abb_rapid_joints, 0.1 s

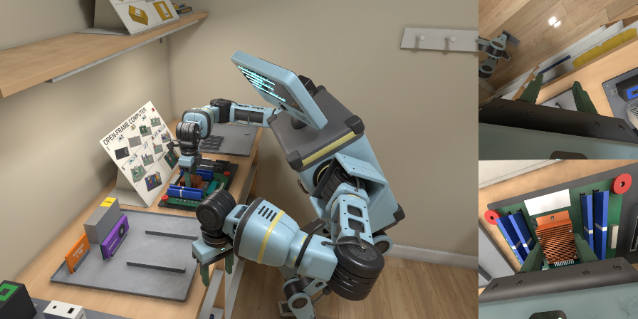R joints 124 29 -85 97 -88 96 -92, 525 -116 62, 0 0 -100, -33 -94 0, 57. L joints 144 74 -99 109 -81 98 -27, 459 411 112, 0 0 -100, 89 46 1, 58. Torso joints 318. Base. Camera 492 1002 786, -12 -86 -50, -99 13 2
T_ROB_R: MoveAbsJ [123.9,29.1,-84.6,97.2,-88.3,96.0,-92.3], vmax, fine, tool0;
T_ROB_R: g_MoveTo 57.4;
T_ROB_L: MoveAbsJ [143.8,73.7,-98.9,109.1,-81.1,98.4,-26.9], vmax, fine, tool0;
T_ROB_L: g_MoveTo 57.6;
Set_torso [317.7];
Set_base [0.0,0.0,0.0];

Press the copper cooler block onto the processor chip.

T_ROB_R: MoveAbsJ [122.9,29.1,-85.2,97.1,-89.3,95.0,-92.5], vmax, fine, tool0;
T_ROB_R: g_MoveTo 47.5;
T_ROB_L: MoveAbsJ [143.7,73.5,-99.0,108.8,-81.1,98.4,-27.0], vmax, fine, tool0;
Set_base [0.0,-0.1,0.0];
